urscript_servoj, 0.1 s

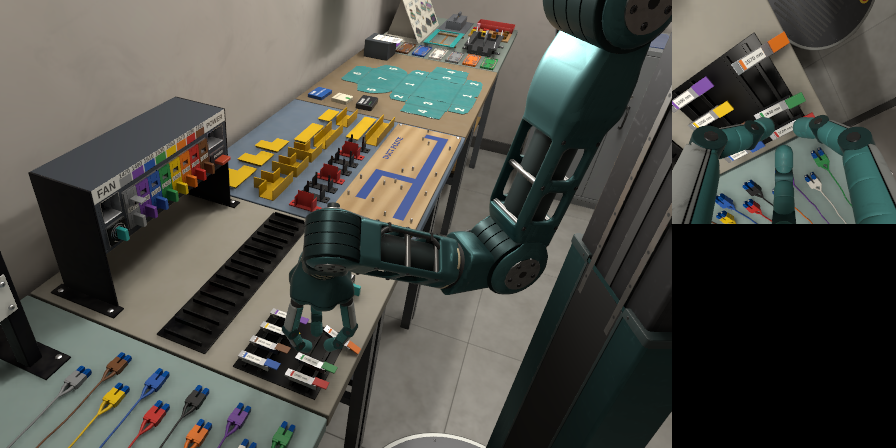R joints -15 -1 113 -40 -114 -96, 358 12 85, 0 5 -100, -7 100 5, 23, tips 0 -20 153, 17 10 153, -17 10 153. Torso joints 811. Base. Camera 395 551 684, -8 -81 -58, -100 4 7
servoj([-0.2554, -0.0245, 1.9793, -0.7057, -1.9821, -1.6677])
rq_move(216)
set_thumb([0.000, -0.020, 0.153])
set_index([0.017, 0.010, 0.153])
set_middle([-0.017, 0.010, 0.153])
set_torso([0.811])
set_base([0.000, 0.000, 0.0000])

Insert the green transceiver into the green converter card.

servoj([-0.2813, -0.0617, 1.9498, -0.6857, -1.9740, -1.6096])
set_thumb([0.000, -0.019, 0.152])
set_index([0.017, 0.009, 0.153])
set_middle([-0.017, 0.010, 0.152])
set_base([0.000, 0.000, 0.0001])
